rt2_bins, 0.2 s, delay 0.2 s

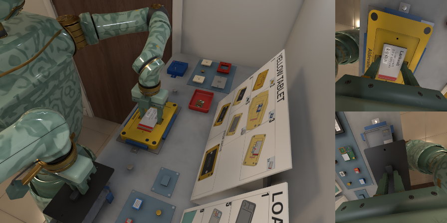R 369 -179 86, 0 0 -100, -100 5 0, 15. L 426 139 36, -3 -1 -100, 100 -5 -3, 56. Camera 646 -330 565, -23 68 -70, 95 31 -1

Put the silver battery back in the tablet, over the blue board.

0 128 128 128 128 128 128 240 128 128 127 128 128 128 135
